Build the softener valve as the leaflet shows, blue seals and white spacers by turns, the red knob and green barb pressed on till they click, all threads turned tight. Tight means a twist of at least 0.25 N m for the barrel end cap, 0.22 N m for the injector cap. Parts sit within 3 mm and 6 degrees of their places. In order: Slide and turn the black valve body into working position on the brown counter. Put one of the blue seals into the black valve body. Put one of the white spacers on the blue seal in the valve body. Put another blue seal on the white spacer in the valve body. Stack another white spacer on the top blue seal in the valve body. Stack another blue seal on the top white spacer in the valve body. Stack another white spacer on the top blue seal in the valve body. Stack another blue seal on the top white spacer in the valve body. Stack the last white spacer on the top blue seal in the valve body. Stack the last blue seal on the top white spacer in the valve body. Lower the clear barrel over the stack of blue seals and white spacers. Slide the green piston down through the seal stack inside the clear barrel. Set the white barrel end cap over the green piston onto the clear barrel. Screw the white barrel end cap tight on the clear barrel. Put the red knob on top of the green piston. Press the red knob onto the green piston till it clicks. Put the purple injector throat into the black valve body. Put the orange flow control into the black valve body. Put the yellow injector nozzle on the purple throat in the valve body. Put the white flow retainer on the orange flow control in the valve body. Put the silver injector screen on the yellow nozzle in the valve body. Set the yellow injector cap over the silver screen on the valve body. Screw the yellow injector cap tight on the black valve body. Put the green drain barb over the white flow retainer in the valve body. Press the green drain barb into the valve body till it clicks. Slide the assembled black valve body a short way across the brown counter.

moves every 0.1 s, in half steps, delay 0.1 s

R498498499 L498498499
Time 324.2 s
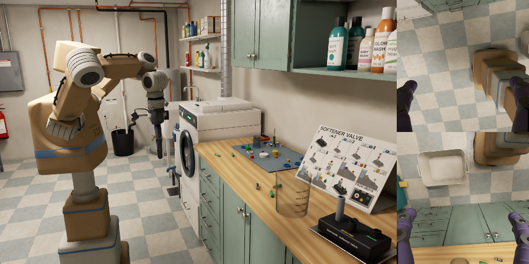C515 R463577504500600500484500599126t500426646i500574647e414505478 L434600687500600500516500401126t500575646i500426647e384518706

hold
R503494495501500496500
R510490491504500491500
R518484483509502485500
R527480476510502481500
R535474468512502474500
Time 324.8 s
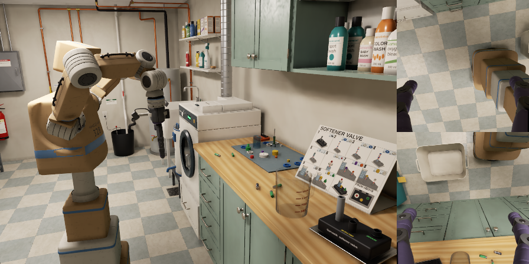C515 R466575502506600503484498599126t500426646i500574647e412505475 L434600687500600500516500401126t500575646i500426647e384518706

R543466460514504467500e477528450
R549460450515506463500e473538443
R552456439516508459500e468544440
R552452429517512454500e463552437
R553450416518516452500e463566435
